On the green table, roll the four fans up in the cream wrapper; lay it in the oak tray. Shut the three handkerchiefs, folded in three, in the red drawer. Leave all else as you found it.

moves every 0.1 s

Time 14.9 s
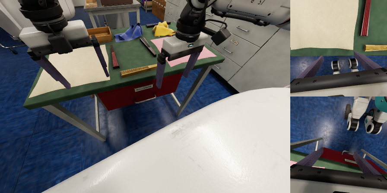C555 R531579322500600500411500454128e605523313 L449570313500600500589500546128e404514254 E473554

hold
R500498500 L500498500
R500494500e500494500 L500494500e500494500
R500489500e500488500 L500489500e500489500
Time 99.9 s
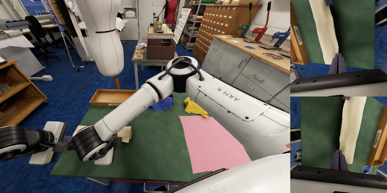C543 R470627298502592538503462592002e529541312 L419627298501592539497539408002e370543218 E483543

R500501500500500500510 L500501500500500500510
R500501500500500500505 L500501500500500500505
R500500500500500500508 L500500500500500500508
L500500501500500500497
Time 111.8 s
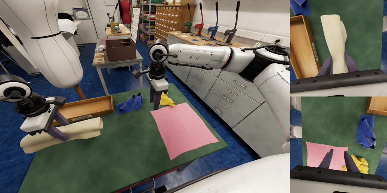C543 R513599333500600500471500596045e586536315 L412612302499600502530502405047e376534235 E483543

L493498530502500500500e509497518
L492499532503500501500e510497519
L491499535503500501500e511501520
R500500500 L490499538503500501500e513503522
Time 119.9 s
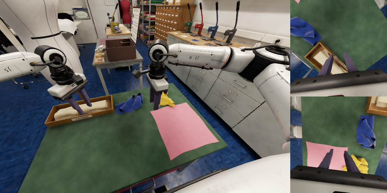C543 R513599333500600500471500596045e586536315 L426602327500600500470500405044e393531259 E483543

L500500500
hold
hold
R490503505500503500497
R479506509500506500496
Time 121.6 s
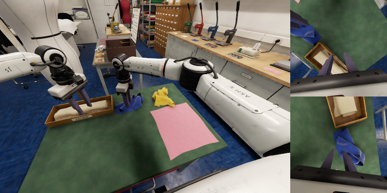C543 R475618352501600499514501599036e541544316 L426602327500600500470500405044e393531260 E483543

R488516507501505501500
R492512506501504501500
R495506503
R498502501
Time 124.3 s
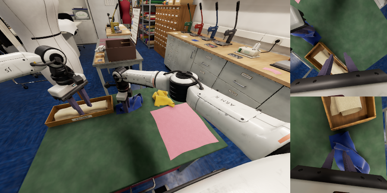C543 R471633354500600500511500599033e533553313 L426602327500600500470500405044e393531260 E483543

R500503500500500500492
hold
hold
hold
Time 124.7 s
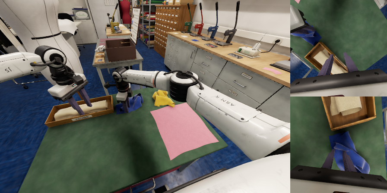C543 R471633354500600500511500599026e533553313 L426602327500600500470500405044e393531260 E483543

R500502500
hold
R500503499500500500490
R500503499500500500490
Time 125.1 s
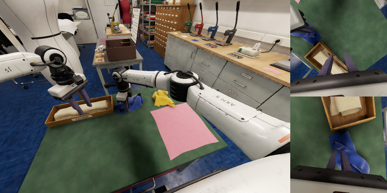C543 R471633354500600501511499599016e533553313 L426602327500600500470500405044e393531260 E483543

hold
hold
R500503500499500500492
hold
hold
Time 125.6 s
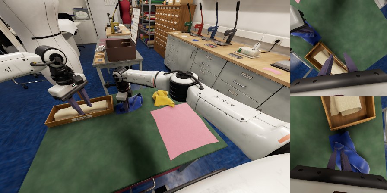C543 R471633354500600500511500599016e533553313 L426602327500600500470500405044e393531260 E483543

R500503499
R500503499500500500497
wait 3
R500502499
hold
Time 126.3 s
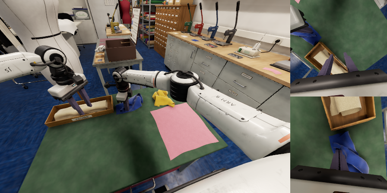C543 R471633354500600501511500599002e534553313 L426602327500600500470500405044e393531260 E483543

hold
hold
hold
R500503500
hold
R500502500
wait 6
R500503500
hold
hold
R500502500
hold
hold
hold
hold
hold
R500503500
hold
hold
R500502500
hold
hold
hold
hold
hold
R500503500
hold
hold
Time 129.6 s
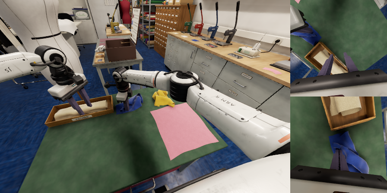C543 R471633354500600500511500599002e533553313 L426602327500600500470500405044e393531260 E483543

R500502500
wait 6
R500503500
hold
hold
R500502500
hold
hold
hold
hold
hold
R500503500
hold
hold
R500502500
hold
hold
R500496501
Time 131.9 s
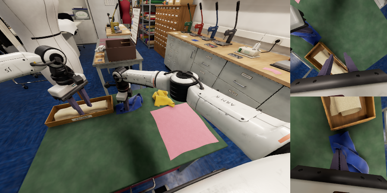C543 R471633354500600500511500599002e533553313 L426602327500600500470500405044e393531260 E483543

R500491501
R500486502
R501483502499499499500
R501481503
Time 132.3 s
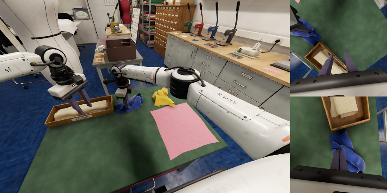C543 R472627355500600500510500599002e533550313 L426602327500600500470500405044e393531260 E483543

R500480504
R501476505500499500500
R502471506501498500500
R504468507501497500500
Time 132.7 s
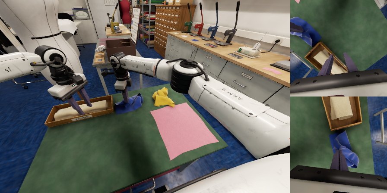C543 R472615357500600501508499600002e533544313 L426602327500600500470500405044e393531260 E483543

R505467507501495501500
R506468508501494501500
R507471507501494500500
R508479505501494500500
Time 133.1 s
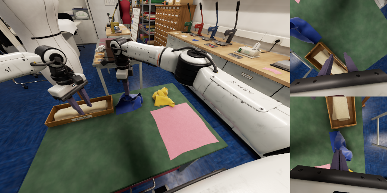C543 R475602360499600502499498600002e536537314 L426602327500600500470500405044e393531260 E483543

R511486503500493500500
R517490502500493499500
R521492499500492499500
R525494497500490500500
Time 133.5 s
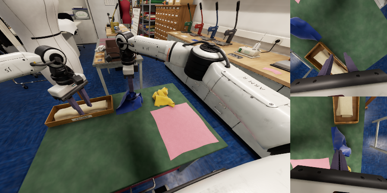C543 R483597361500600503487497599002e544534316 L426602327500600500470500405044e393531260 E483543

R527495496500490500500
R527495496499491500500
R525496496499492500500
R521497497500493499500
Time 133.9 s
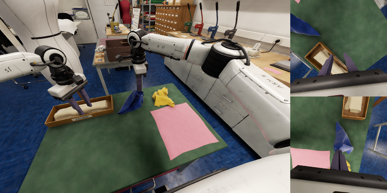C543 R494596359499600503474497596002e558534318 L426602327500600500470500405044e393531259 E483543

R516498498500495499500
R508499498499497500500
hold
hold
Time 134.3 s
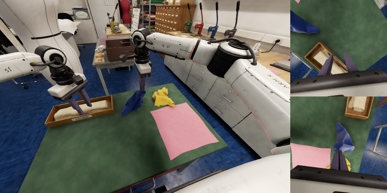C543 R497595358499600502470498595002e562533318 L426602327500600500470500405044e393531259 E483543

R500500500
hold
hold
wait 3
R506503499 L509503503500496500500
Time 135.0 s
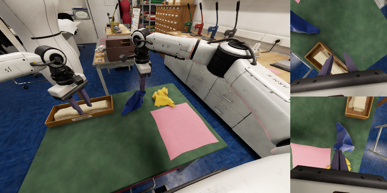C543 R497595358499600502470498595002e562533318 L426602327500600500470500405044e393531260 E483543

R512506498 L517506507500492500496
R517508498499500499500 L524509509500490500500
R518509497 L527510510500488500494
R519510496499500500500 L529511511500487500500
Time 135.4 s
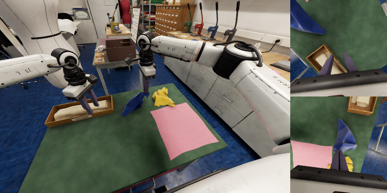C543 R503598358500600502470499595002e568535318 L434605330500600500482500402043e399532265 E483543

R520510496499501500500 L530511512501487500500
R519511495 L529511512501488500500
R518511495499500499500 L527511511500489500497
R516512495 L526512511500490499500
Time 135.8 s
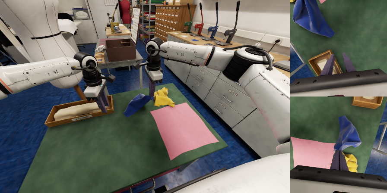C543 R512603355500600501470500596002e577537317 L448610336500600500504500400035e409535272 E483543

R515513495499501500500 L525513510501492499500
R514514494500502500500 L524514510501492500500
R514515493500502500500 L524515511500492500500
R513515493500502500500 L523515510500493500500
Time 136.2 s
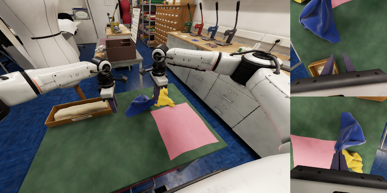C543 R519609353501600500472500596002e584540316 L459617341500600499517499401035e420539277 E483543

R511514495500502500500 L520514509501494500500
R509511496500502500500 L516511507501495500500
R506508496 L512508506500497500500
R503504498 L507504503500498500500
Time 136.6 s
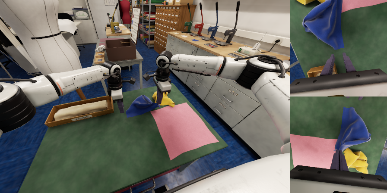C543 R523614351500600501475500597002e588542314 L466621343500600500524500403035e429542280 E483543

R501501499
hold
hold
L500500501
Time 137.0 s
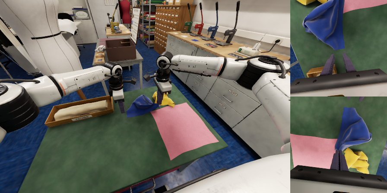C543 R523614351500600500475500597002e589542314 L467622344500600500525500403035e429543280 E483543

L501501501
L506504500
L512508500
L516511500500501500500
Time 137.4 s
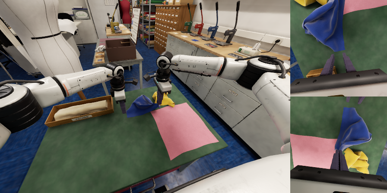C543 R523614351500600500475500597002e588542314 L470624344500600500525500403035e431544281 E483543

L517512500
L514512500
L510512500
L506511500
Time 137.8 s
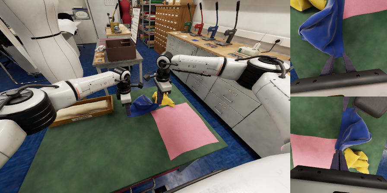C543 R523614351500600500475500597002e588542314 L476629344500600500524500403035e437547281 E483543

L503511500
L501509500
L501507500
hold
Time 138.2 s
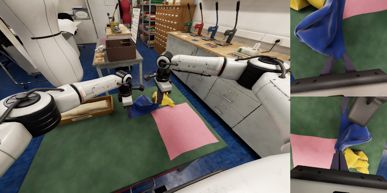C543 R523614351500600500475500597002e588542314 L477633344500600500524500403035e438549281 E483543

hold
L500500500500500500497
L500500500500500500496
L500500500500500500509
hold
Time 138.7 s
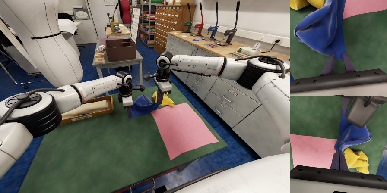C543 R523614351500600500475500597002e588542314 L477633344500600500524500403031e439550281 E483543

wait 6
L500501500
hold
hold
hold
L500502500
L499502500500500500490
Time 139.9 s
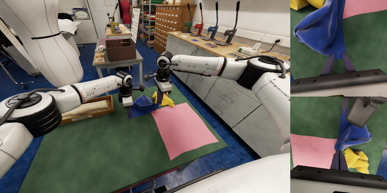C543 R523614351500600500475500597002e588542314 L477634344500600500524500403034e439550282 E483543

L499501500500500500490
L500502500500500500490
hold
L500501500500500500490
hold
L500502500
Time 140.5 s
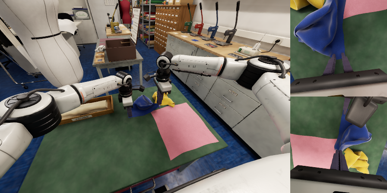C543 R523614351500600500475500597002e588542314 L477633344500600500524500403025e438550281 E483543

hold
L500501500500500500490
L500501500500500500491
L500501500500500500493
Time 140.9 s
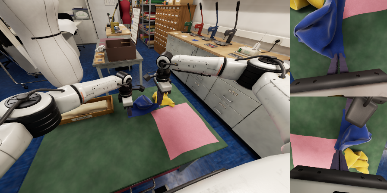C543 R523614351500600500475500597002e588542314 L477633344500600500524500403007e438550281 E483543

hold
L500502500500500500495
hold
L500501500
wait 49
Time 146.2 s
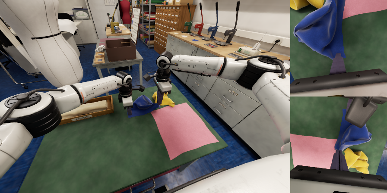C543 R523614351500600500475500597002e588542314 L477633344500600500524500403000e438550281 E483543

L500497500
L501494500500500500507
L501494501
L502495500500500500530
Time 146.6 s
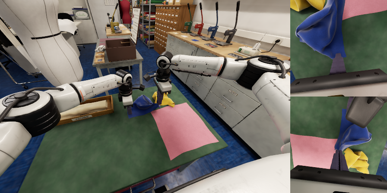C543 R523614351500600500475500597002e588542314 L477632344500600500524500403000e438549282 E483543

L502496500
L502498500500500500540
L501499500500500500533
L501499499
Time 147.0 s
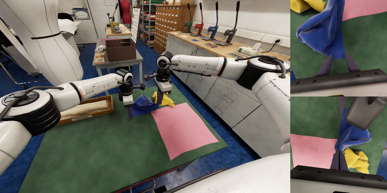C543 R523614351500600500475500597002e588542314 L478631344500600500524500403050e439548282 E483543

hold
hold
hold
L501503501500499500500
L502507502501498501500
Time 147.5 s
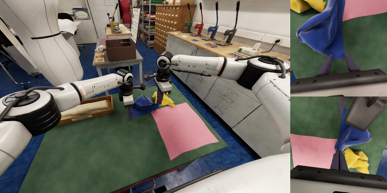C543 R523614351500600500475500597002e588542314 L479631344500600500525500403050e439548282 E483543

L502508502501498501500
L502507501501498500500
hold
L500502500500500500497
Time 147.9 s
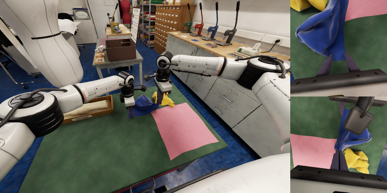C543 R523614351500600500475500597002e588542314 L479633345499600501527502404050e440550282 E483543

L500502500500500500490
L501501500500500500497
L500501500500500500490
L500501501500500500509
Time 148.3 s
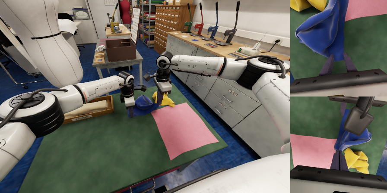C543 R523614351500600500475500597002e588542314 L479633345499600501527501404041e440550282 E483543

hold
hold
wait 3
L500502499
hold
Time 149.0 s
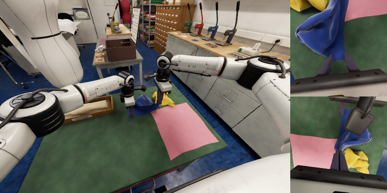C543 R523614351500600500475500597002e588542314 L479633345499600501527501404048e440550282 E483543

hold
L500503500
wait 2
L500503499500500500490
L500503499500500500490
L500503500500500500490
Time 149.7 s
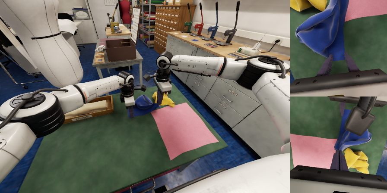C543 R523614351500600500475500597002e588542314 L479633345500600501527501404049e440550282 E483543

hold
L500502500501500500490
L499502501501500500490
L499502501501500500490
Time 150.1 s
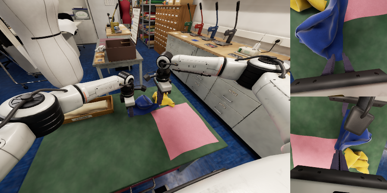C543 R523614351500600500475500597002e588542314 L479633345500600501527501404027e440550282 E483543

L499503501500500500492
L499502501500500500496
L500502500
L500502500500500501490
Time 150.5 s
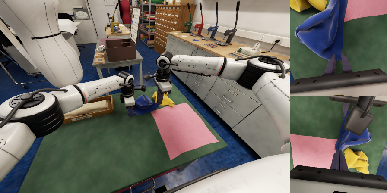C543 R523614351500600500475500597002e588542314 L479633345500600501527501404022e440550282 E483543

L500503500500500501490
L500503500500500500490
hold
L499502500501500500493
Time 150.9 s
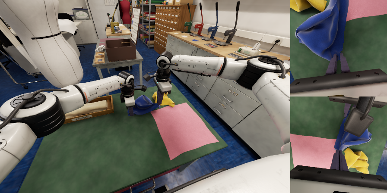C543 R523614351500600500475500597002e588542314 L479634345499600501527501404014e441550282 E483543

L499502500500500500493
L499502501500500500493
hold
L499503500
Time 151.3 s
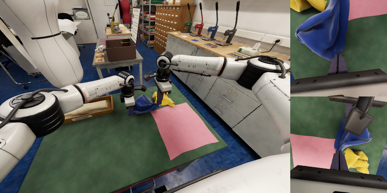C543 R523614351500600500475500597002e588542314 L479633345499600501527502404004e440550282 E483543

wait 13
L499504500
hold
L499503500
hold
hold
hold
hold
hold
L499504500
hold
L499503500
hold
hold
hold
hold
L499504500
hold
L499503500
